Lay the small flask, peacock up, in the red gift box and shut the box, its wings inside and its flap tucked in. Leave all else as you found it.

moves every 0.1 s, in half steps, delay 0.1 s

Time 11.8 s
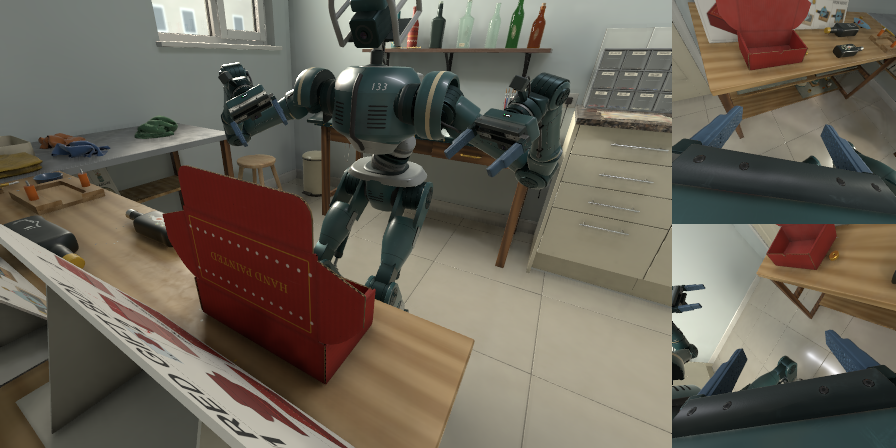C527 R457541472548560436413542474110e412559560 L571544414427561470460497592110e643565472

hold
B501502500
B505505500
B510511500
B515517501
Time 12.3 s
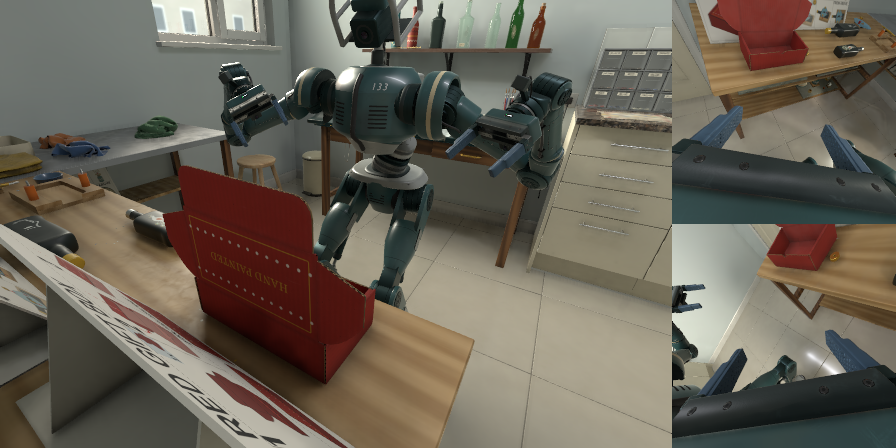C527 R457541471548560436413542474110e413559559 L571544413427561470460497592110e643565471

B520522501
B523526501
B526529501
B529532501
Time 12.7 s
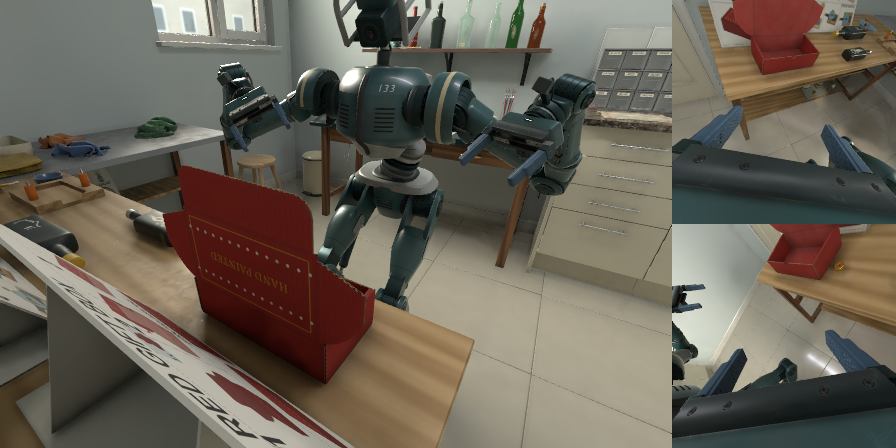C527 R461541457548560436413542474110e416559547 L575544399427561470460497592110e646565459

B531534501
B532535501
B532536501
B532535501
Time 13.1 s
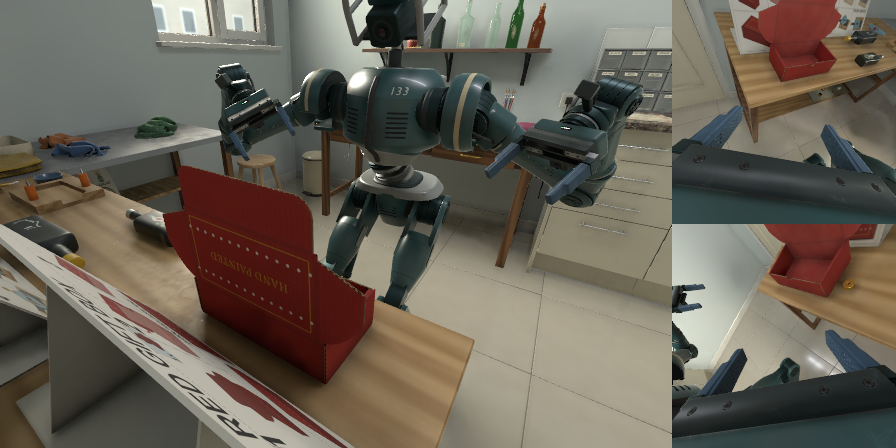C527 R466541437548560437413542473110e421559527 L580544380427561470460497591110e651565440

B531534501
B528531501
B525528501
B522525501
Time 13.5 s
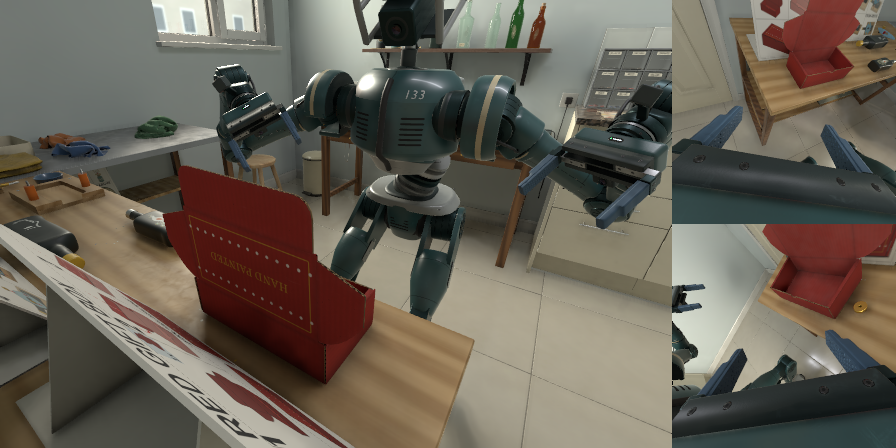C527 R471541418549560437413542473110e426559507 L586544361427561469459497591110e657565421

B519521501
B514516500
B509510500
B504505500
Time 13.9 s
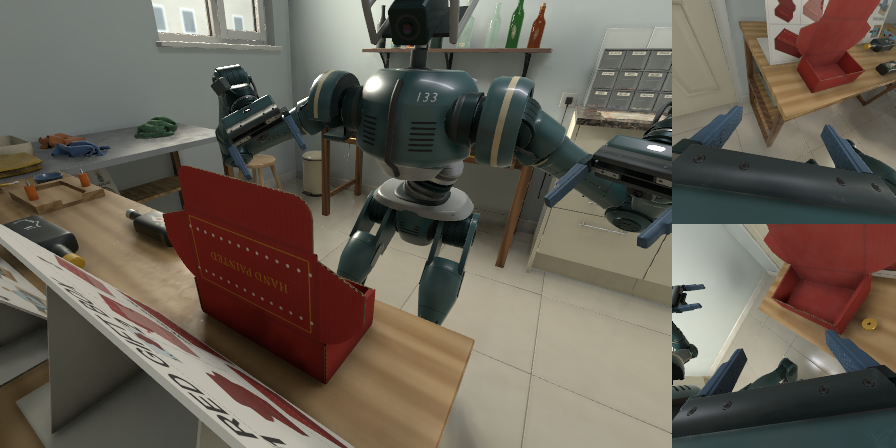C527 R474541406549560437413542473110e429559495 L589544350427561469459497591110e660565409

hold
hold
hold
hold
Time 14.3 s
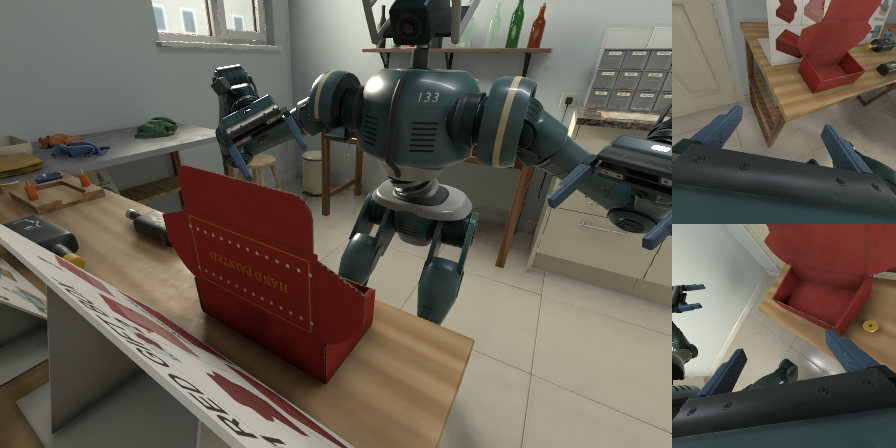C527 R475541406549560437413542473110e430559493 L589544349427561469459497591110e661565407

R488502503 L484512501502502503500
R473502506501500502500 L463524502504506507492
R449506509500498504500 L436542504507510510500
R428510513501496509496 L415556505510512515485
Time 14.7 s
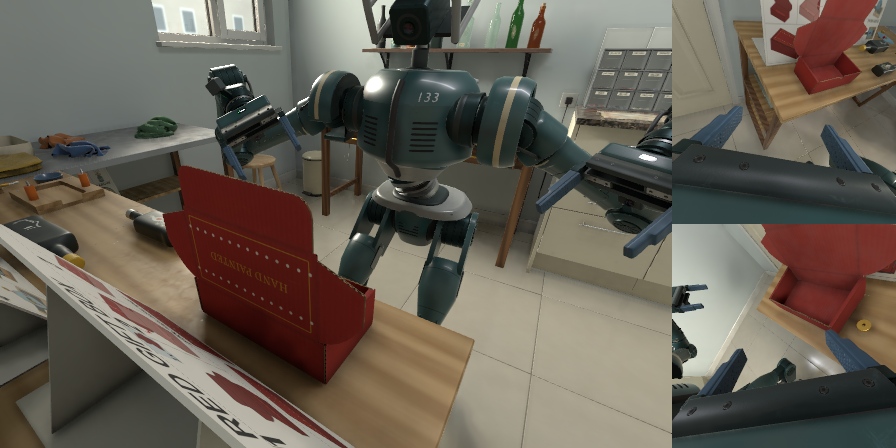C527 R470542407548561437413541473110e430558495 L584548349424559473462494592106e660565408

R414516518503494515500 L401558505513516516500
R410520520504492521500 L397552503511520514491
R417524518506490524500 L400540500509526511500e498458435
R423526517507488526500 L405528500507528507500e504414414
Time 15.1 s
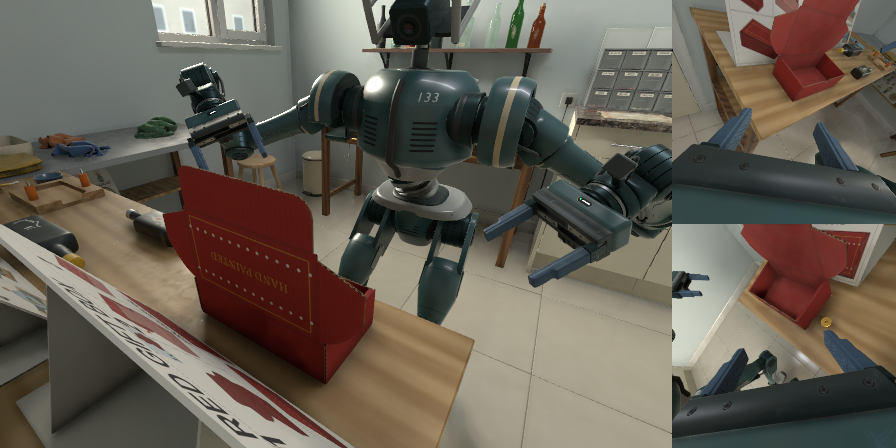C527 R452546411543568441410530469106e429555502 L562560350415552489477482596086e659565402

R438524514506488524497 L424518497505524504490e502388415
R459516510508490519500 L452510493503516501500e497402437
R474510507507492515500 L470502494501512502500e488440455
R477510505506494513500 L476498492500510500500e481484467
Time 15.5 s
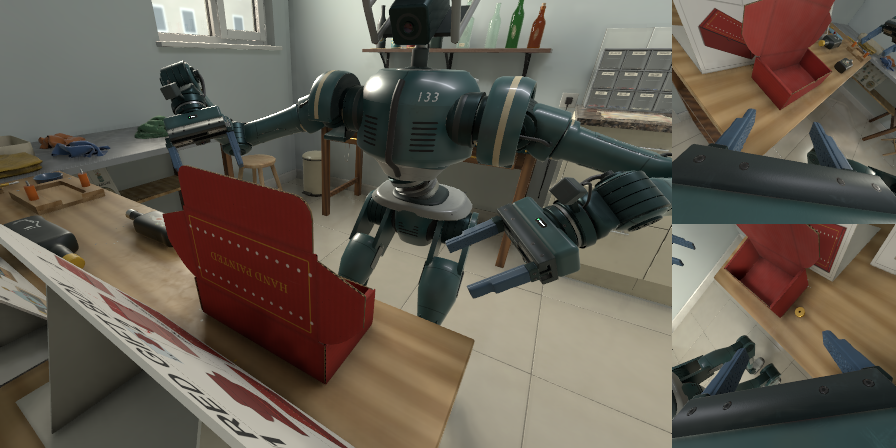C527 R440550413536578448409518462103e428552502 L547563349414551505493479597076e659544385

R477510505506494513500 L473496491500510500500e472522471
R477510505506494513500 L472496494500512500500e463544472
R477512505504494514500 L471498495500512500500e458554475
R476512506504492514500 L469498496499512498490e452554474
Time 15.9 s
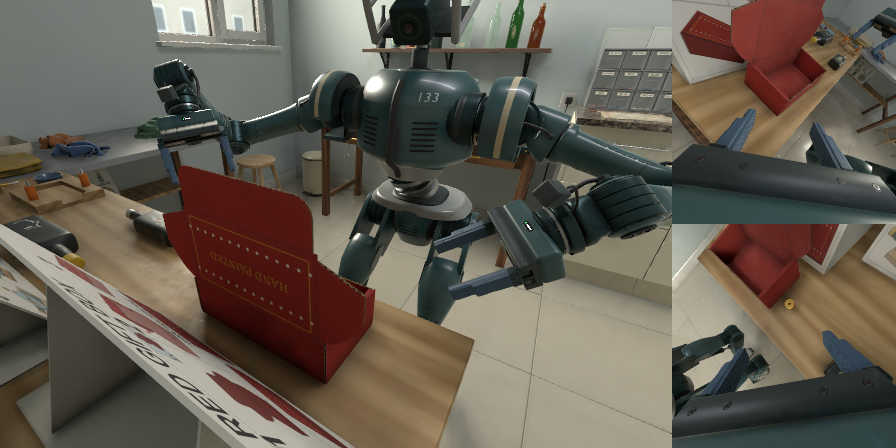C527 R435552415531583453410510458103e427551501 L541562348414550513502479598076e653547379

R466516510511488521500e494482494 L457488489497518495500e421562458
R449524514518482531500e490470492 L440474481493528490500e377564439
R439528516521476539497e490464495 L430462476490534485491e346542428
R435532518526474540500e489462490 L432448472484536479500e342494426
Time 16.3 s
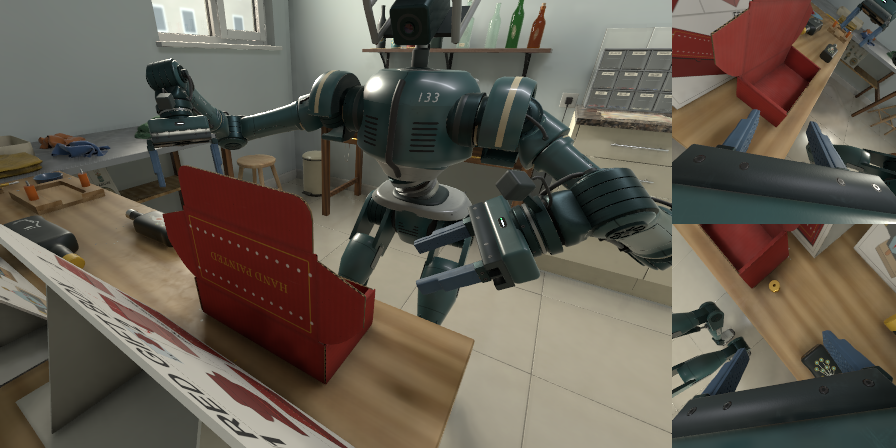C527 R426556417518592465414498449102e426547499 L530559345421555526518481596062e635560369

R435532521531472540500e490460485 L438438466480536473490
R436534522538470540500e490458478 L441434457475534469500
R438534521542470539500e491462472 L445438448470534465489
R444530520543474534500e494466468 L453464435461530458500e390366474
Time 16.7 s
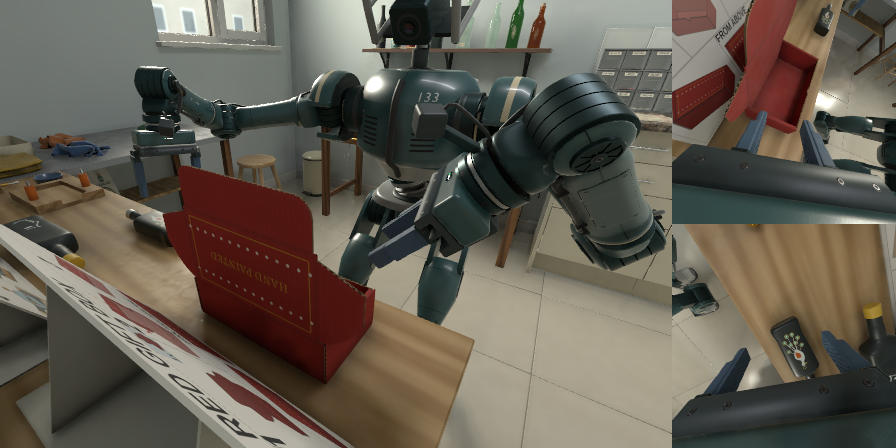C527 R411564422494599492430490429100e424538496 L516546336443574535541489590043e602551354

R451526520543476529500e495468467 L463490424455524453495e412358493
R464518514534482523500e496474476 L480504429459514460500e435398506
R477512508521488515500e499480487 L492508448469506475500
R491506504510494508500e500490496 L498510471482502488500
